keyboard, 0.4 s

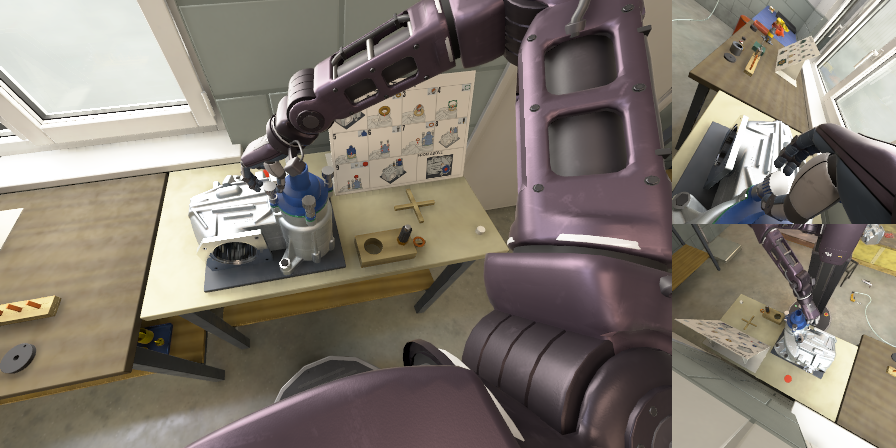R -129 387 342, 1 100 1, -98 1 20, 29, tips 13 19 105, 20 60 105, 5 60 105, -9 34 56, -18 33 49. Base. Head -20 57. Camera 1350, 0 83 55, 100 0 0

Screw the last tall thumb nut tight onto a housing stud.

> d1 q19 x11 thumb -1 5 0 index 0 -7 0 middle 0 -8 0 little 1 -1 1
